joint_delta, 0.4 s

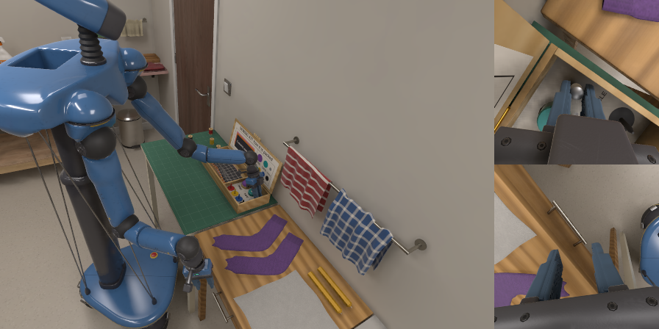R joints 33 3 112 8 -102 -120, 439 -410 92, 26 0 -97, -97 1 -26, 40. L joints -4 32 61 11 -76 -35, 681 128 49, 27 -21 -94, -62 -79 0, 18. Torso joints 706. Base. Camera 468 -1004 1108, 9 79 -60, 99 -4 10

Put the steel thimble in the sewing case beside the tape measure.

L500501485501514497495 B500500500
